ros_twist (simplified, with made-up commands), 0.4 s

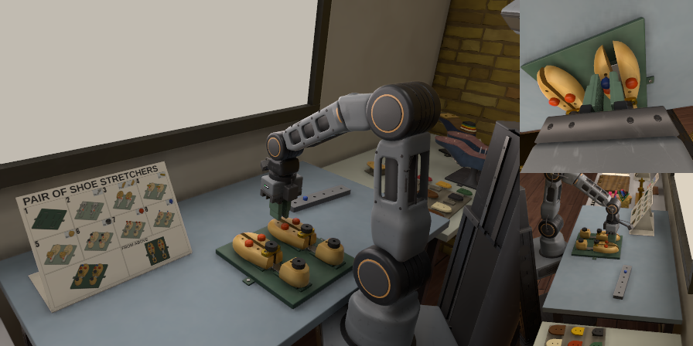R 284 -261 82, 0 0 -100, -78 -62 0, 14. Base. Camera 306 690 600, 3 -92 -40, -100 -6 5

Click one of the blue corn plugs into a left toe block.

twist: {linear: {x: -0.001, y: 0.004, z: -0.019}, angular: {x: 0.00, y: 0.00, z: 0.00}}
gripper: {position: 0.007}
cmd_vel: {linear: {x: 0.000, y: 0.000}, angular: {z: 0.000}}
